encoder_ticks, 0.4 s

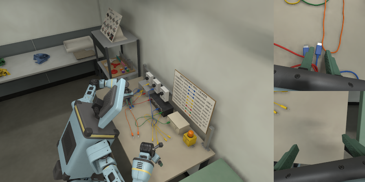R joints 129 92 -72 137 97 -89 31, 385 -372 148, 33 9 -94, 26 -97 0, 110. L joints 127 66 -102 90 131 -75 -85, 506 321 34, -12 -63 -77, -98 18 1, 28. Torso joints 305. Base. Camera 12 -962 1310, 32 71 -63, 89 -44 -4
3515,3094,1234,3604,3153,1035,2402,110,3488,2805,893,3074,3544,1192,1076,28,305,0,0,2048

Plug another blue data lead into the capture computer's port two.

3515,3094,1234,3604,3153,1034,2402,110,3459,2798,893,3084,3535,1223,1068,28,305,0,0,2048
